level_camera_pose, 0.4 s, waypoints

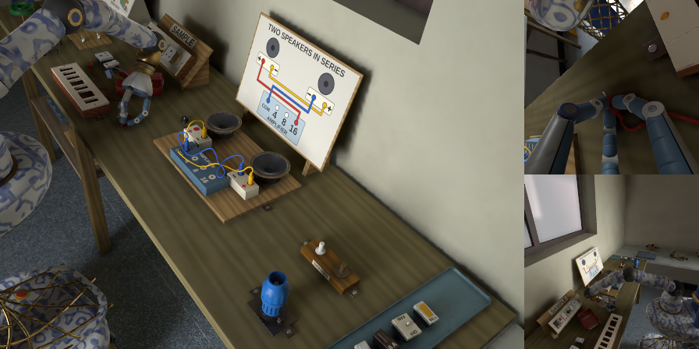R -343 834 1173, -26 68 -69, 23 73 64, 8, tips 0 -12 147, 12 3 145, -12 3 145. Base. Camera 850, 5 65 76, 100 -8 0
R414708543474568431523573564008t500500500i500500500m500500500 B500500500

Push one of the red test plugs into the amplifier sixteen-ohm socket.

R414708543475569432523573564000t500503499i487498493m512498494
